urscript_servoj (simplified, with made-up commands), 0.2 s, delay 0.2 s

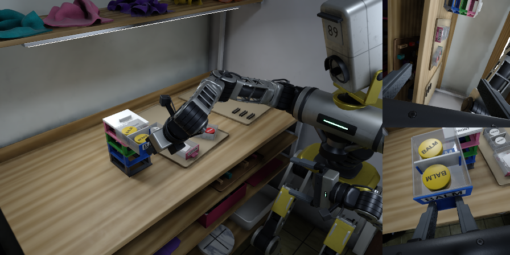R joints 110 19 -104 51 -110 115 109, 577 -309 266, 1 -67 -74, -100 -1 0, 31. L joints 3 20 -21 139 -99 69 -128, 264 -27 146, 0 -99 -17, 0 -17 99, 110. Torso joints 331. Base. Camera 958 223 738, -59 -61 -53, -72 70 1
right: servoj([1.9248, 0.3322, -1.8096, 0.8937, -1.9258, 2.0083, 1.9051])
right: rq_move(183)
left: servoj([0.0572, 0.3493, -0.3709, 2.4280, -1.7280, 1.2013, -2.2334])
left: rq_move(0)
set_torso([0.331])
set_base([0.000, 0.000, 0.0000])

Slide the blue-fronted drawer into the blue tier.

right: servoj([1.9222, 0.3249, -1.8126, 0.8817, -1.9291, 2.0064, 1.8994])
right: rq_move(255)
left: servoj([0.0593, 0.3491, -0.3703, 2.4233, -1.7253, 1.2018, -2.2350])
set_base([-0.067, 0.000, 0.0000])
